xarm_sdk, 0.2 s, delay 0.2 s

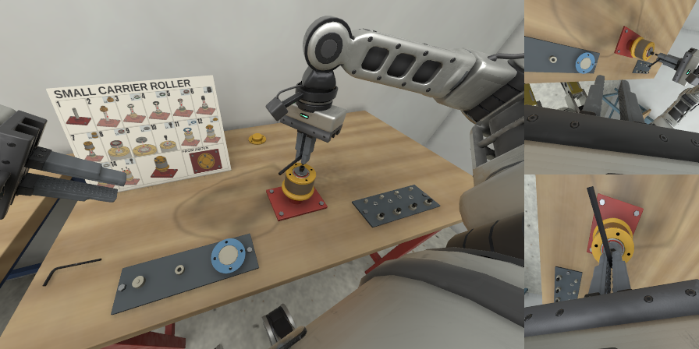R 353 -263 169, 0 0 -100, 94 33 0, 5. L 353 78 240, 0 -71 -71, 0 -71 71, 22. Base. Camera 113 -37 420, 64 -32 -70, -45 -89 0
right.set_servo_cartesian([353.4, -262.6, 169.3, -179.8, 0.2, 109.2])
right.set_gripper_position(41)
left.set_servo_cartesian([352.6, 78.1, 239.7, 135.0, 0.0, -0.2])
left.set_gripper_position(168)
base.move(0.0, 0.0, 0.0)

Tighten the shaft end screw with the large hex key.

right.set_servo_cartesian([348.9, -267.5, 169.3, -179.6, -0.3, 164.2])
right.set_gripper_position(0)
left.set_servo_cartesian([352.5, 78.1, 239.5, 135.0, -0.1, -0.1])
